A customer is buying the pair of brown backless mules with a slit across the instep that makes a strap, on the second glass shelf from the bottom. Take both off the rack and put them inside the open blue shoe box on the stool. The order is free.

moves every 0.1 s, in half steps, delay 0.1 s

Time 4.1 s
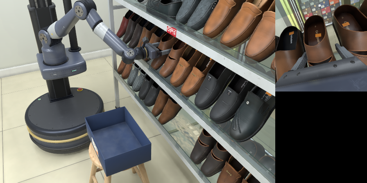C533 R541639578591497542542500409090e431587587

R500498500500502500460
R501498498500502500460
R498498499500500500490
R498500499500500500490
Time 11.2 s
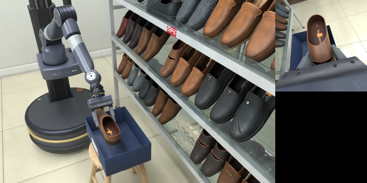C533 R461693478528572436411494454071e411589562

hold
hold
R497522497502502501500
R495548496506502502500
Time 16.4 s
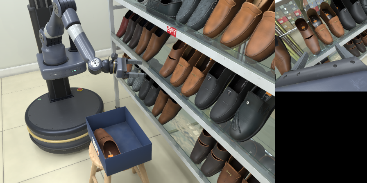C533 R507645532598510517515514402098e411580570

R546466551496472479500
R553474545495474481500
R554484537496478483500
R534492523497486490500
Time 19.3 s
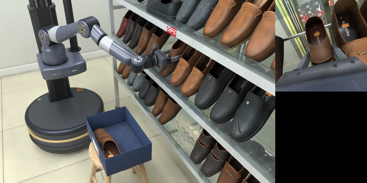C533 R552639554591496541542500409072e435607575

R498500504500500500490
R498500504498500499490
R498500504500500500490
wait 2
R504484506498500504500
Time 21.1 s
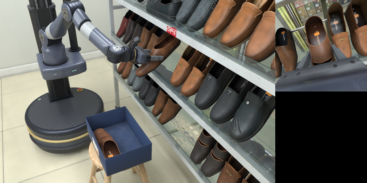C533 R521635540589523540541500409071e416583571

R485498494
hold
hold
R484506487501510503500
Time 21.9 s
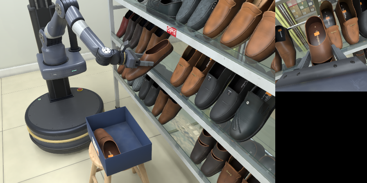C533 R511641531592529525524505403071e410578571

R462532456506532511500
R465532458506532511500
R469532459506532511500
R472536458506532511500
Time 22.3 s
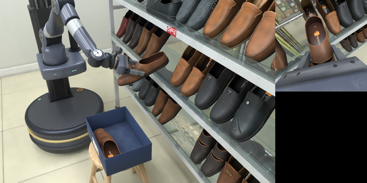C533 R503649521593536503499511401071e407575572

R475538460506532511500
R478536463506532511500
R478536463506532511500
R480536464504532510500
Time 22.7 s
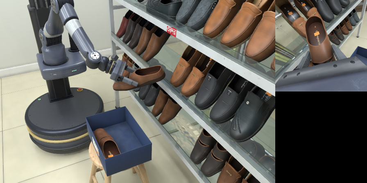C533 R499658512588545483474514405071e407575572

R481538462504532510500
R478538463504532510500
R477538462504534510500
R478536463505532509500
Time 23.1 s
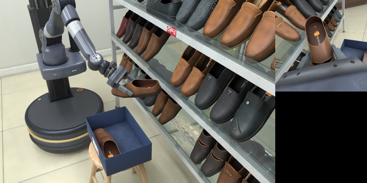C533 R494667504577553464450514415071e409577572

R478536463505532509500
R478538463504534510500
R478536465504532510500
R477536467504532510500
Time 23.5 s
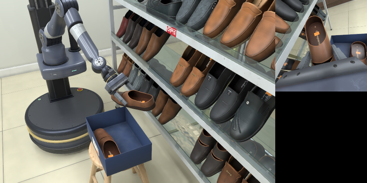C533 R490676495561560448429512430071e413581571

R478536465504532510500
R479538468505532509500
R480542470507530509500
R484550481509526510500
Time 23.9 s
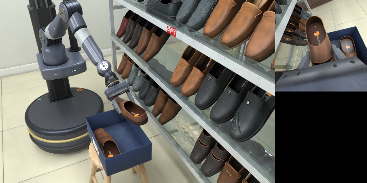C533 R486684489545566439415509448071e418588569

R490550492509518510500
R496532498506510507500
hold
hold
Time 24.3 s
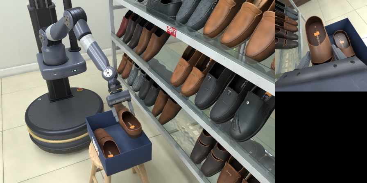C533 R484693487533571438409506459071e421593568

hold
R497520501503500499500
R499546502504500500500
R500558500504500502500
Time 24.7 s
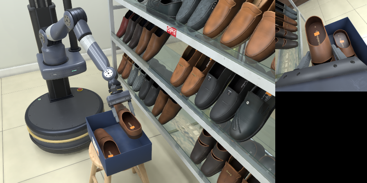C533 R484699487533573440409507459071e422597567

R500558500504500502500
R499562502
R497564501
R500562500
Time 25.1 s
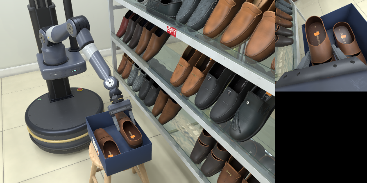C533 R484713487532574441409507459071e425607563

R500558500
R499550502
R497538501
R498528499
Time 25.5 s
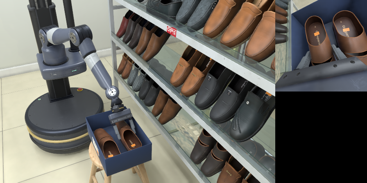C533 R485724487532574441409507459071e427616562

R498522499500500500514
R498510499
hold
hold
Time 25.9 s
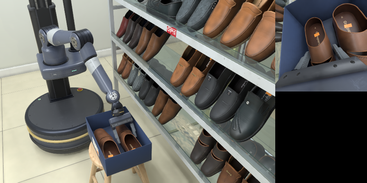C533 R484728487532574441409507459085e427619561

R497500501
hold
hold
hold
hold
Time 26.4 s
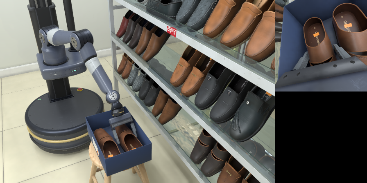C533 R484728487532574441409507459085e427619561

hold
R497472501
R497444501
R500418500
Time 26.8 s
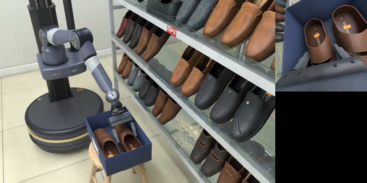C533 R484720487532574441409507459085e426614562

R497404501502500501503
R496394505
R493396512502500501508
R488398525502500501500
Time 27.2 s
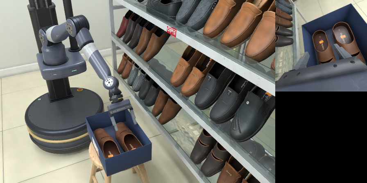C533 R483698488532575442409507459094e422597566

R480406539504500502510
R471412551506500502500
R469424554507500503507
R472438547507500505500
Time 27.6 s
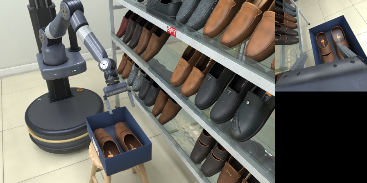C533 R478682498531577444409507459110e415580575

R479454537
R487476521502500501500
R495490507
hold
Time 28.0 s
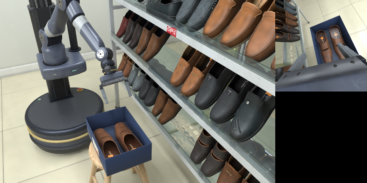C533 R476676503530578446409506459110e412573579

hold
hold
hold
hold
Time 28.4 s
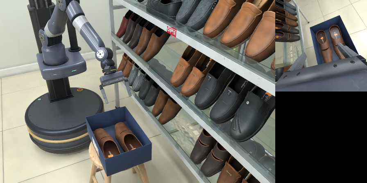C533 R476676502530579446409506459110e412574579

hold
hold
hold
hold
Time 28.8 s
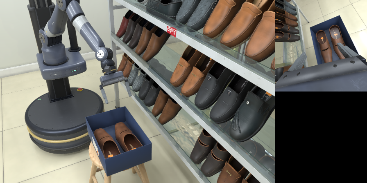C533 R476676502530579446409506459110e412574579

done
